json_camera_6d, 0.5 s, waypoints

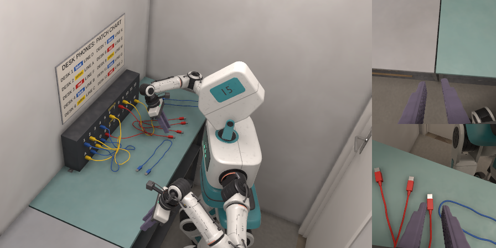R -101 24 2076, 36 74 56, -16 64 -75, 28. L -152 373 1459, -51 60 62, 16 -64 75, 28. Camera 1472, 12 -74 -66
{"right": {"position": [-0.101, 0.024, 2.076], "rotation": [0.919, -0.181, -0.351, -0.159, 0.643, -0.749], "gripper": 0.028}, "left": {"position": [-0.152, 0.373, 1.459], "rotation": [-0.847, -0.480, -0.228, 0.163, -0.643, 0.748], "gripper": 0.028}}

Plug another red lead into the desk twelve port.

{"right": {"position": [-0.088, 0.028, 2.086], "rotation": [0.930, -0.294, -0.219, 0.036, 0.668, -0.743], "gripper": 0.028}, "left": {"position": [-0.152, 0.373, 1.459], "rotation": [-0.847, -0.481, -0.228, 0.163, -0.643, 0.748], "gripper": 0.028}}
